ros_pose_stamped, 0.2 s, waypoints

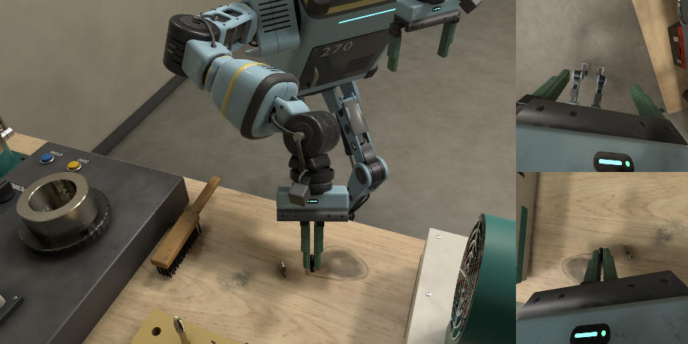R 688 -410 916, 45 -22 -86, -43 -90 0, 6. L 430 -45 1071, 0 0 -100, 0 -100 0, 110. Camera 1078 -606 1504, -71 22 -66, 36 93 -8
right_pose: {position: {x: 0.6882, y: -0.4095, z: 0.9162}, orientation: {x: 0.942, y: -0.214, z: 0.254, w: 0.057}}
right_gripper: {position: 0.0063}
left_pose: {position: {x: 0.4298, y: -0.0454, z: 1.0708}, orientation: {x: 1.000, y: 0.000, z: 0.000, w: 0.000}}
left_gripper: {position: 0.1100}

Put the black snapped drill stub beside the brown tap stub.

right_pose: {position: {x: 0.6846, y: -0.4244, z: 0.9011}, orientation: {x: 0.942, y: -0.214, z: 0.254, w: 0.058}}
right_gripper: {position: 0.0000}
